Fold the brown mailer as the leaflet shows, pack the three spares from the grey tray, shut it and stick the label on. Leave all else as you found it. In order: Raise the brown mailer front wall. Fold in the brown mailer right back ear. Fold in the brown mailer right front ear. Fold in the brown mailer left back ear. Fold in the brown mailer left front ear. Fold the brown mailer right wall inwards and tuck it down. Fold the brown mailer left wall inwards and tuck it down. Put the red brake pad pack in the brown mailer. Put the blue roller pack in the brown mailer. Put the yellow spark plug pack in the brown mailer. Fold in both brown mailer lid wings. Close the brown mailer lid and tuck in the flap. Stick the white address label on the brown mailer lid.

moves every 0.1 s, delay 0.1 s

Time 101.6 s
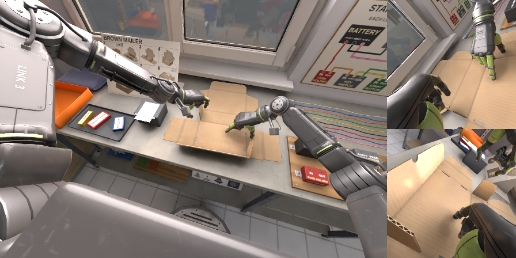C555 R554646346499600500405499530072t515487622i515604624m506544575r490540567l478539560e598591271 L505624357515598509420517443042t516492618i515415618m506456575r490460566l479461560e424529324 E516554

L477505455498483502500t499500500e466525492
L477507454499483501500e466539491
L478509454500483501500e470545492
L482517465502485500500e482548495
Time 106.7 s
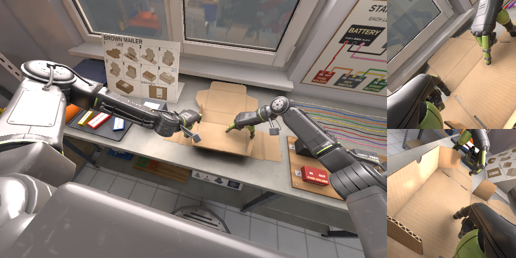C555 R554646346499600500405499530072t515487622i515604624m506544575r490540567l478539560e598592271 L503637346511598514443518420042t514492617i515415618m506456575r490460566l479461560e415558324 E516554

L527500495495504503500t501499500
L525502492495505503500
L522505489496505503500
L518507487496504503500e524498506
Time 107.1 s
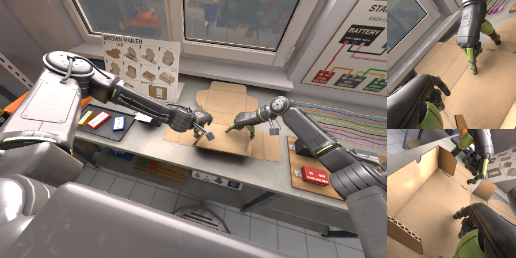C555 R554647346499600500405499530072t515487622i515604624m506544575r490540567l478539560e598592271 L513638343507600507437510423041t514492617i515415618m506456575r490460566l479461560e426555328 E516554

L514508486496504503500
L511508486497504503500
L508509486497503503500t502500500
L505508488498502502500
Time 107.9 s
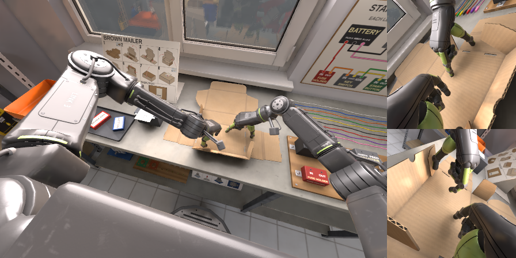C555 R554646346499600500405499530072t515487622i515604624m506544575r490540567l478539560e598591271 L520643334501600500431501428041t516491617i515415618m506456575r490460566l479461560e437556330 E516554

L482486523505494496500t500501500
L475487523506494495500e470496493
L472490518506494495500
L473492511505495496500t499497497i500505493
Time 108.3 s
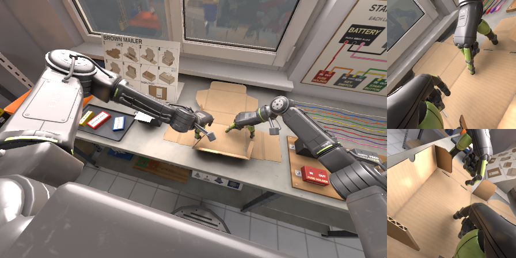C555 R554646346499600500405499530072t515487622i515604624m506544575r490540567l478539560e598591271 L511638344507599508438511422041t516492617i515415618m506456575r490460566l479461560e427555328 E516554

L483483505503497498500t500488489i501511489
L496471500501498499500t501488490i501511491
L502467494501498500500t501490493i501509496e499478499
L504473487501496500500i501506499
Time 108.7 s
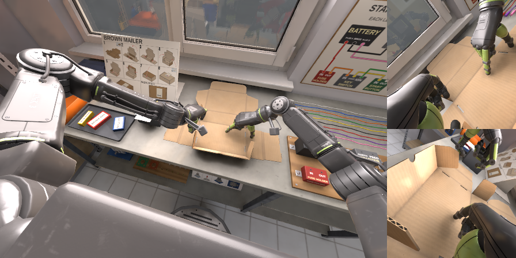C555 R554646346499600500405499530072t515487622i515604624m506544575r490540567l478539560e598592271 L506628346510599512442516420025t516481607i516426608m506456575r490460566l479461560e418552325 E516554

Rt498506501 L506489478501492500500i501505500
L508505470502490500500
L509512467503489499500t500499500i500502500
L509512467503488499500t501497500e536525509
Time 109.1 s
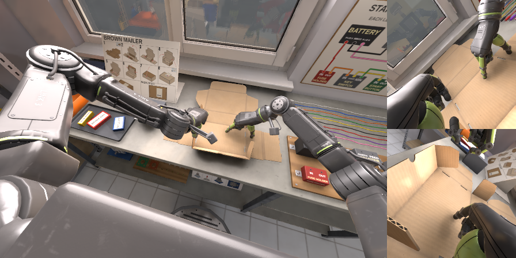C555 R554646346499600500405499530072t515487622i515604624m506544575r490540567l478539560e598591271 L508625335509598516452519414018t516477606i517432608m506456575r490460566l479461560e422551327 E516554

L509512467502488499500t500499500e539526507
L509512467502489499500t500498499i500503498m500500499r500500499l500500499e540528504
L508512467502489500500t500498500i500500499l501500500e541532500
L507511470502489500500t500498499i500502499e540532496
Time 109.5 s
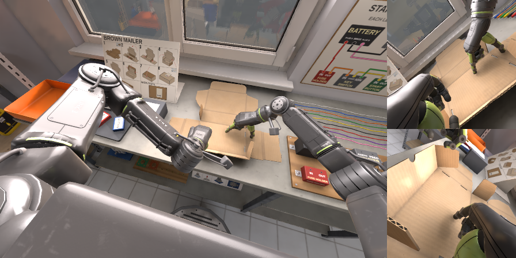C555 R554646346499600500405499530072t515487622i515604624m506544575r490540567l478539560e598592271 L511631320508597521469522408015t517475606i517433607m506456574r490460566l479461559e439564330 E516554

Rt498506501 L505507481502493500500t501499500i500499501
L502502494m500500501
Lt500500501
hold
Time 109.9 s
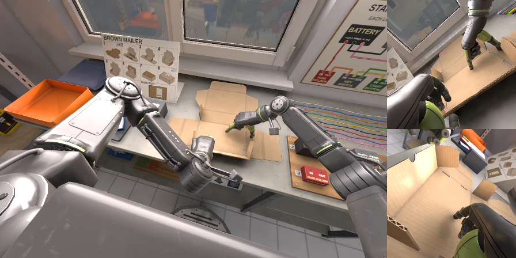C555 R554646346499600500405499530072t515487622i515604624m506544575r490540567l478539560e597591271 L513633313506597524477525406014t518473606i517433608m506456574r490460566l479461560e450572328 E516554

hold
hold
L499500501
hold
hold
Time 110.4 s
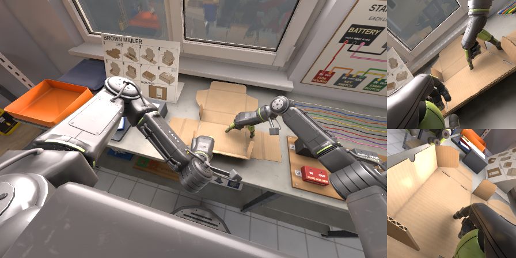C555 R554646346499600500405499530072t515487622i515604624m506544575r490540567l478539560e598591271 L513633314506597524477524406014t517473607i517433608m506456575r490460566l479461560e450572328 E516554

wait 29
Ri501487503
Rt499506501
hold
hold
Ri500487503
hold
hold
hold
hold
hold
hold
hold
hold
hold
hold
hold
hold
hold
Ri499487503
hold
hold
hold
Ri500487503
hold
hold
hold
hold
hold
hold
hold
hold
hold
hold
hold
hold
hold
hold
hold
hold
hold
hold
hold
hold
hold
hold
hold
hold
L502512508
L504522514
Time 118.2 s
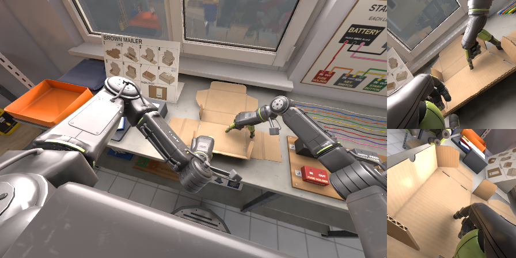C555 R554646346499600500405499530072t515487622i515604624m506544575r490540567l478539560e598591271 L513633314506597524476524406014t517473607i517433608m506456575r490460566l479461560e449572328 E516554

L504522514
L503515511t500495500i500505500e499502499
Rt499506501 L502507509e499499500
L502499507i500505500e498497501
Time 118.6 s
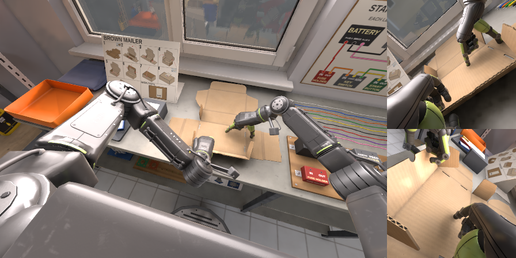C555 R554647346499600500405499530072t515487622i515604624m506544575r490540567l478539560e598592271 L514642319506597524476524406011t517471607i517435608m506456575r490460566l479461560e448575327 E516554

Ri500487503 L502496507i501505500e497495502
L502495509499500500500i501505500e497493502
L501496509496500500500t501498500i501505500e495491502
R502508497t500514504i500484504 L502497509493500501500t500503500i500505500
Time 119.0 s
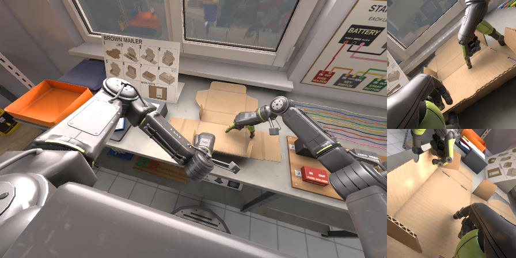C555 R554646346499600500405499530072t515487622i515604624m506544575r490540567l478539560e598591271 L515641323506597522476523406005t517469607i519441608m506456575r490460566l479461560e447573328 E516554

R502489497t501519500i500481498 L502498508492500502500i500505500
R503466498t500521496i500483498 L501498506491500502500i501505500
R504449497501503500500t500513491i500493493 Lt500499499i500501499
R506448493501506500500t501511485i501492484 L500498498498500500500t501493498i501503498m500500499r500500499l500500499
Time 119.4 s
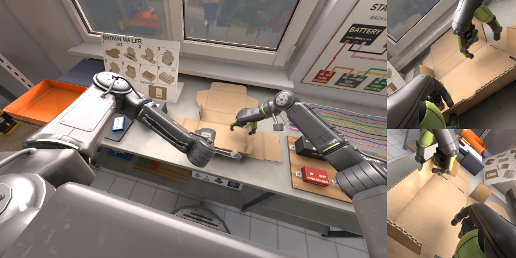C555 R554637344500600500405500531043t515507621i515586623m506544575r490540567l478539560e599589270 L516640325503599510476511403005t517471607i519446608m506456575r490460566l479461560e444569328 E516554

R513463486502511501500t501510495i500495497m500500499r500500499l501500499 Lt501488495i501508494m500500497r500500497l500500497
R519480482503515503500t500511500i501487494m500500497r500500497l501500497e529494470 Lt502484493i503512492
R522493480503518503500t499501495i500498494m500500499r500500499l501500500e528498464 Li502510493m500500497r500500497l500500497
R523496480503519503500t499501497i500497497l500500499 Lt501486493i502512493m500500497r500500497l501500498
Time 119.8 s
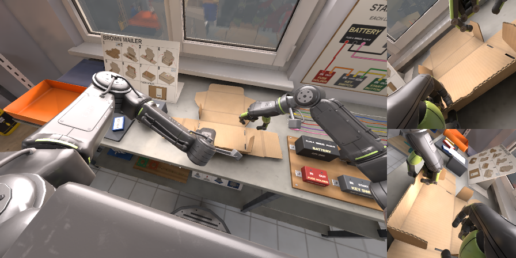C555 R561624339498600504412496548025t516519614i516575614m506544573r490540565l479539558e610584262 L516640324503600509476510403000t518465605i520449605m506456572r490460564l479461557e444569328 E516554

R522498479504518504500t500507496i501495499m500500498r500501498l500500498 Lt501486493m500500497l501499498
R522498480504518503500t500497501i500502499m500500501r500500501l500500501 L499498500i502512493m500500497r500500497l501499498
R522497480503518503500t501502500i501497496m500500499r500500499l500501500 L499495501497500501500t501486492m500500497l500500498
R522498480503518503500t501494497i500506496m500500502r500500502l500500502 L499490503494500502500
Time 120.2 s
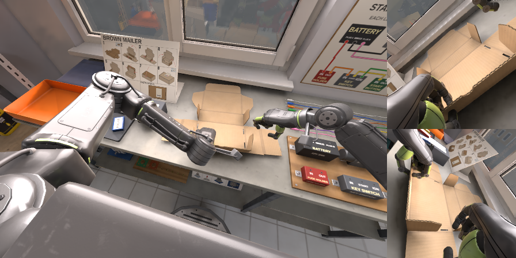C555 R571623330495599511429489570023t515520610i516573610m506543573r490540565l479539558e620584244 L516640324503600509476509403000t518465606i520450606m506456568r490459561l479460554e443569328 E516554

R521501481504518502500 L500487504491500502500m500500497r500500497l500500498
R520504481504519502500 L500486505489500502500
R517508482503519503500 L500486506490500502500m500500497l500499498
R515514484503518503500 L500487506491499502500m500499498r500499497e496485502
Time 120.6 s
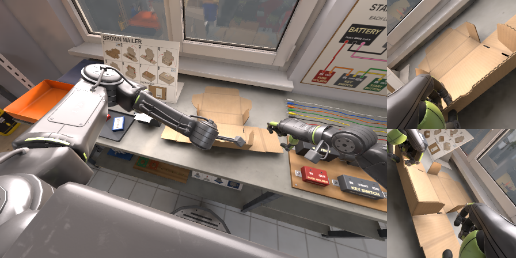C555 R580624322495598518452482586029t516517607i516578607m506543574r490540566l479539559e625580227 L516635326499600495476495403000t518465606i520450607m506456565r490459559l479460552e440564329 E516554

R513522486504518503500 L501490504493500501500
R510528486504518503500 L501493502496500501500
R508530487503518502500
R506527489503516502500
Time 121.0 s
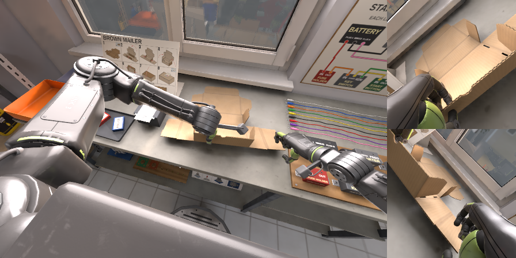C555 R585634316495597525478475594029t516516607i516578607m506544574r490540566l479539559e625580215 L517631328497599487476486404000t518465606i520450607m506455564r490458557l479459551e439559330 E516554

R503516493502509501500
R501505497
R500500500500501499500
Ri499500501 L499499500499500500500
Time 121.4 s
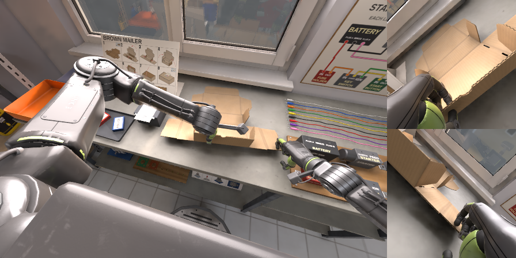C555 R587640314496596527489472596029t516516607i516578607m506544574r490540566l479539559e623586210 L517631328497599487476486404000t518465606i520450607m506455564r490458557l479459551e440559330 E516554

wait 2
Ri500499500
hold
L498499499
R498499499 L497498498
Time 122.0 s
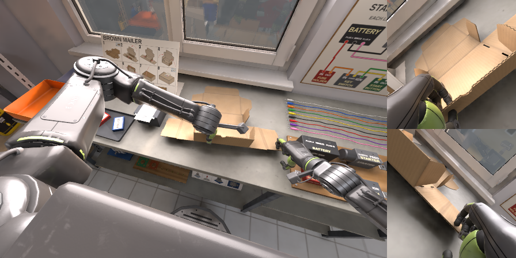C555 R587640314497596527490473596029t516516607i516578608m506544574r490540566l479539559e623586210 L517631328497599486476486404000t518465606i520450607m506455564r490458557l479459551e440559330 E516554

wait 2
L499499500
hold
R499499500500499500500 L499501498501500499500
R498499501500498500500 L498503494503500499500
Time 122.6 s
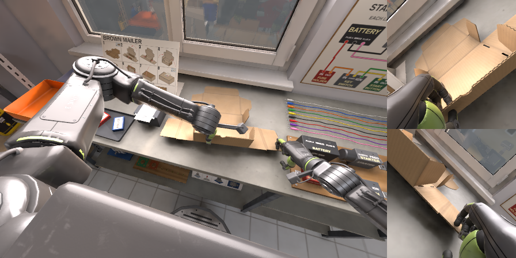C555 R586640314497596527489473596029t516516607i516578608m506544574r490540566l479539559e623586210 L516631328497599486476486404000t518465606i520450607m506455564r490458557l479459551e439559330 E516554

R498499502500497500500 L496504491504500499500
R497498502500497500500 L496505490505500498500
R497498502500497500500 L496505491505500498500
R497499502500496500500 L497505491504500499500
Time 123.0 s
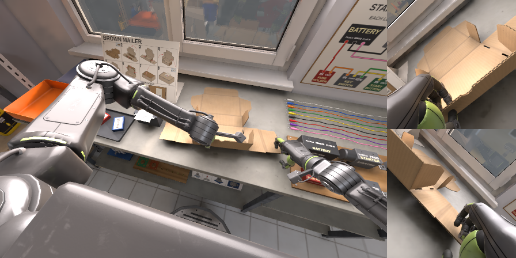C555 R586640315496596527486473595029t516516607i516577608m506544574r490540566l479539559e623585211 L515633324499600493476493403000t518465606i520450607m506455563r490458556l479459551e439562329 E516554

L497504493503500499500
hold
hold
L499499499
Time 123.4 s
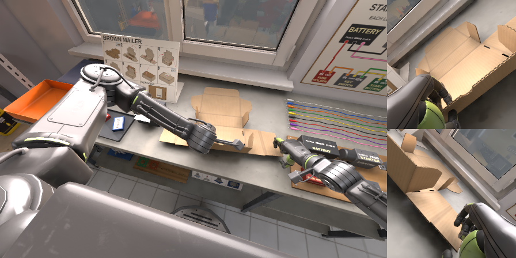C555 R585641315495596527483473595029t516516607i516577608m506544574r490540566l479539559e623585213 L514635322500600496476496403000t518465606i520450607m506455563r490457556l479459551e440564329 E516554

hold
R498501500
R498505501501500500500
R498507501
R498507500
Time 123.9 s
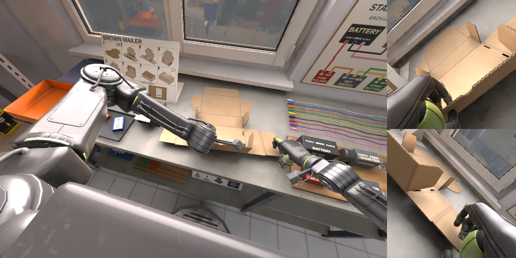C555 R585642316495596527483472594029t516516607i516577608m506544574r490540566l479539559e623586213 L514635322500600496476496403000t518465606i520450607m506455563r490457556l479459551e440564329 E516554

R499507500
R499506500
R499503504
R500502510i500501500
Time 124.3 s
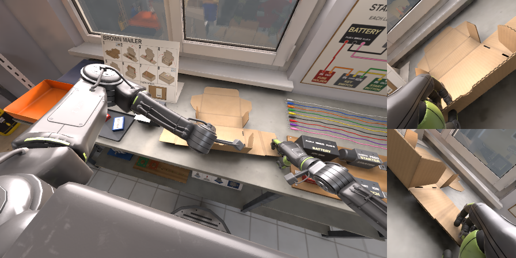C555 R585645316495596528483472594029t516516607i516577607m506544574r490540566l479539559e622588213 L514635322500600496476496403000t518465606i520450607m506455563r490457556l479459551e440564329 E516554

R501501514
R501500514
R500500510500497500500 L499501499502500499500
R499501504502493502500 L498505497505500499500
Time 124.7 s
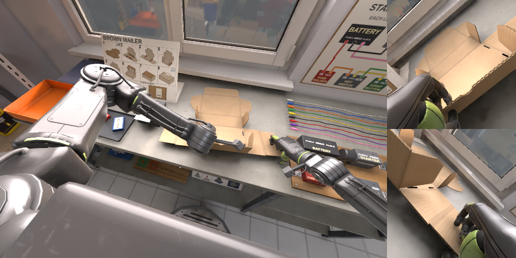C555 R586646322494596527482472594029t516516607i516578607m506544574r490540566l479539559e621590217 L515635322500600496476497403000t518465606i520450607m506455563r490457556l479459551e440564329 E516554

R499498499503491503500 L498508495507500499500
R498492498502492503500 L499509495507500499500
R497488499502492503500 L499509496506500499500e508507499
R496486499502491503500 L498508497504500499500
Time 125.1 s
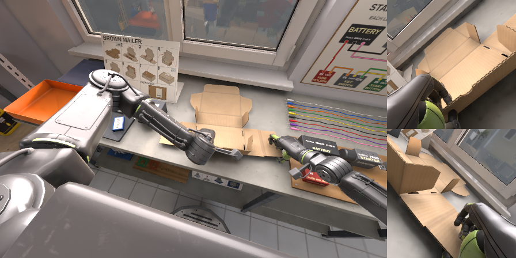C555 R585645323487595529472468591029t516516607i516578607m506544574r490540566l479539559e624585220 L514639321502600506476506403000t518465606i520450607m506455563r490457556l479459551e442568329 E516554

R497485499501491503500 L499507499502500499500
R496486499501492504500 L499507499
R495485499501491503500t499499500 L499505498501500500500
R492484500501490502500
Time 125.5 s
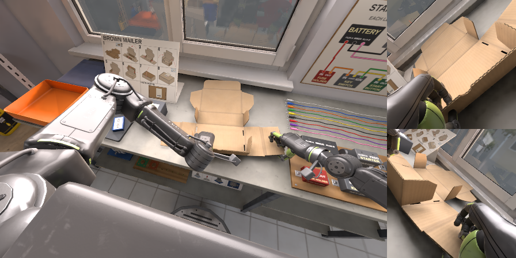C555 R584640322479593529462465586030t516516607i516578607m506544574r490540566l479539559e627576223 L514642321503600509476510403000t518465606i520450607m506455563r490458557l479459551e444570328 E516554

R491483500500489501500 L499500499
R491483501500489501500
R489481502500488500500
R485478503499487498500t500501500
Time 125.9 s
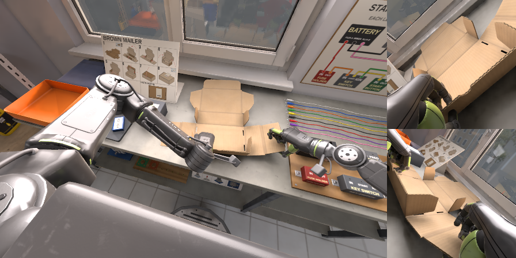C555 R581633323473593525449464578031t516515607i516578607m506544574r490540566l479539559e627577224 L514642321503599510476510403000t518465606i520450607m506455563r490458557l479459551e444571328 E516554

R480475504499485496500
R476476505500485495500
R474478505500485494500
R471481504500485494500
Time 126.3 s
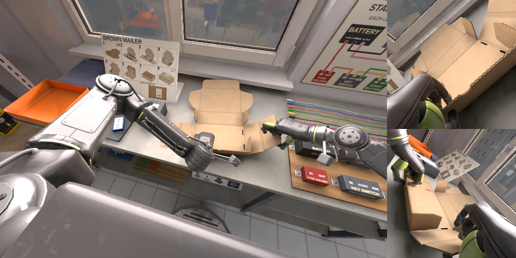C555 R572623325474595519431468565030t516516607i516578607m506544574r490540566l479539559e626576230 L514642321503599510476510403000t518465606i520450607m506455563r490458557l479459551e444571328 E516554

R470484503500487495500t500501499
R471487503501491495500
R471490503502495495500
R470493503503498496500
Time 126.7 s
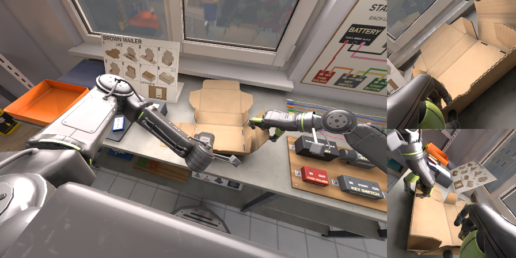C555 R560617326479597516419474552030t516516607i516578607m506544574r490540566l479539559e624576241 L514642321503599510476510403000t518465606i520450607m506455563r490458557l479459551e444571328 E516554

R470496504503500497500
R470500503504501497500 L499499499
R472502503504502497500
R476503503504502497500e494501513 Li503512491m500500499r499499499l500499499
